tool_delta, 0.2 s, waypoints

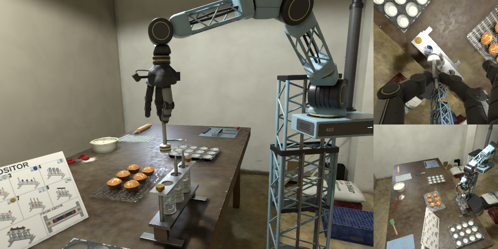R -86 138 842, -2 100 3, -43 -3 90, 7, tips 0 -17 175, 30 95 176, 0 14 177, -30 94 176. Base. Camera 566, -1 20 98, 100 3 0

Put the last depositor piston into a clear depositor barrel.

R501495515500500500493t500518492i500501500m500472486r500500500 B500500500
